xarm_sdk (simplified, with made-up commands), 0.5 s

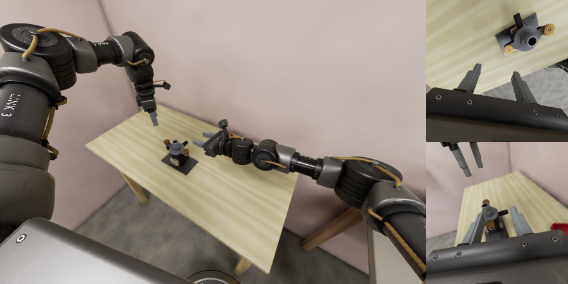R 578 222 210, 37 88 -31, 92 -39 0, 50. L 607 448 241, 0 0 -100, -81 -58 0, 60. Base. Camera 128 25 674, 68 21 -71, 30 -95 0
right.set_servo_cartesian([577.7, 222.1, 209.8, 179.6, -72.2, 67.7])
right.set_gripper_position(386)
left.set_servo_cartesian([606.5, 448.4, 240.7, 180.0, -0.3, -54.6])
left.set_gripper_position(465)
base.move(0.0, 0.0, 0.0)

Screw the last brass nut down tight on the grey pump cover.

finish()
